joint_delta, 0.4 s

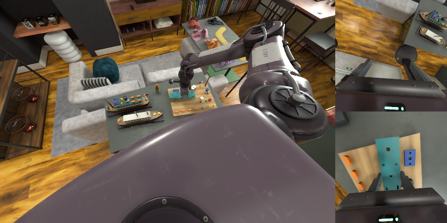R joints 81 58 -121 87 -52 -3 -121, 443 -364 57, 0 -1 -100, 88 -48 0, 49. L joints 12 139 3 118 -77 50 120, 348 383 499, 0 0 -100, 0 -100 0, 110. Torso joints 874. Base. Head -31 65. Camera 107 -33 745, 36 -22 -90, -52 -85 0

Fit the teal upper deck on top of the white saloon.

R493477576566421457863495 B500500500
